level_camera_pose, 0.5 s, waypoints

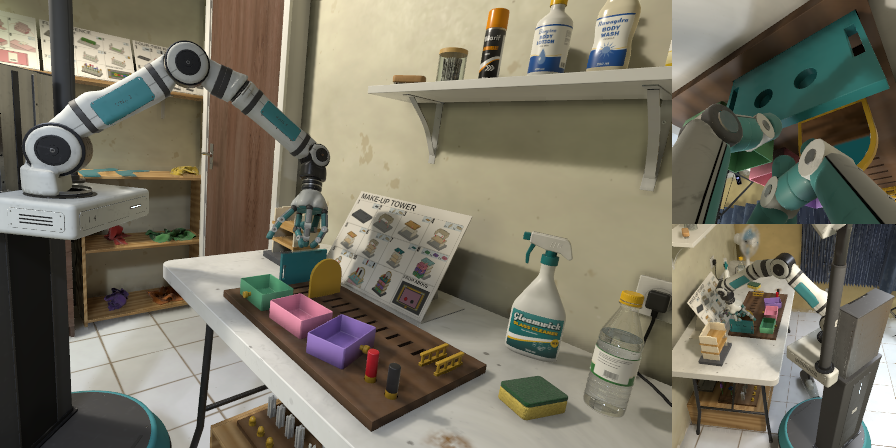R -58 280 1065, 0 93 -37, 64 -28 -71, 22, tips 0 -16 147, -20 7 93, 12 17 147, -12 16 147, -98 -32 140. Base. Camera 1153, 2 20 98, 100 -10 0
R485570516500593463564472429022t500500500i500500500m500500500r500500500l500500500 B500500500

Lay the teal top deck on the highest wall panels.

R485578516500593463564472429022i500500501l501500500
